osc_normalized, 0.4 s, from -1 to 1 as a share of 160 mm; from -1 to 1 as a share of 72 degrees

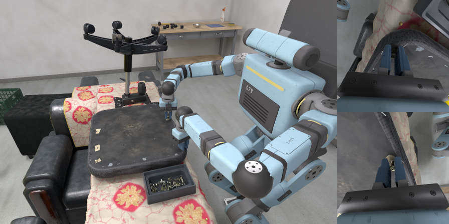R 522 -209 94, 0 0 -100, -98 18 0, 12. L 512 48 88, 0 0 -100, 93 38 0, 11. Camera 748 767 753, -19 -82 -54, -97 23 0

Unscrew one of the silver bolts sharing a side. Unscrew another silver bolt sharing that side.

[0.000, 0.000, 0.000, 0.000, -0.001, 0.435, 1.00, 0.001, 0.001, 0.002, 0.000, 0.000, 0.439, 1.00]
